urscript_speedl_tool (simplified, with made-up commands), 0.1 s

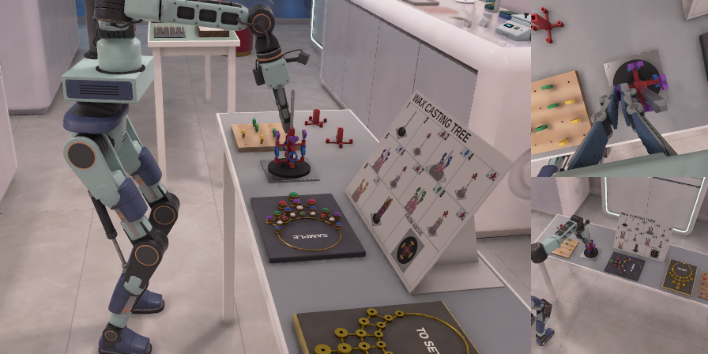R 73 537 1447, 27 96 5, 17 1 -98, 6. Base. Camera 658, 1 43 90, 100 -3 0

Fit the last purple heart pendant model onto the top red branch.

speedl(in_tool([0.000, 0.000, 0.000, 0.00, 0.00, 0.00]), a=5)
rq_move(228)
set_base([0.000, 0.000, 0.00])
